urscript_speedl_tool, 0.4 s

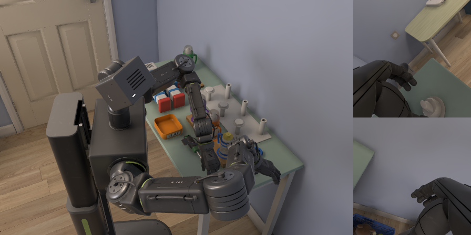R 300 943 727, 0 100 0, 100 0 9, 80, tips 13 -7 104, 18 86 105, 3 86 105, -11 86 102, -24 85 87. L 129 1088 855, 0 100 0, -36 0 93, 50, tips 12 -8 105, 20 -70 105, 6 -70 106, -8 -34 55, -18 -33 50. Base. Camera 1147, 0 67 74, 100 0 0

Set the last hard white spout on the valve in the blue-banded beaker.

speedl(in_tool([0.000, 0.000, 0.000, 0.00, 0.00, 0.00]), a=5) # right
rq_move(0) # right
set_thumb([0.000, 0.000, 0.000]) # right
set_index([0.000, 0.000, 0.000]) # right
set_middle([0.000, 0.000, 0.000]) # right
set_ring([0.000, 0.000, 0.000]) # right
set_little([0.000, 0.000, 0.000]) # right
speedl(in_tool([0.001, -0.001, 0.077, 0.00, 0.00, 0.00]), a=5) # left
rq_move(144) # left
set_thumb([0.000, -0.014, 0.000]) # left
set_index([0.000, 0.015, 0.000]) # left
set_middle([0.001, 0.015, 0.000]) # left
set_ring([0.000, 0.000, 0.000]) # left
set_little([0.000, 0.000, 0.000]) # left
set_base([0.000, 0.000, 0.000])
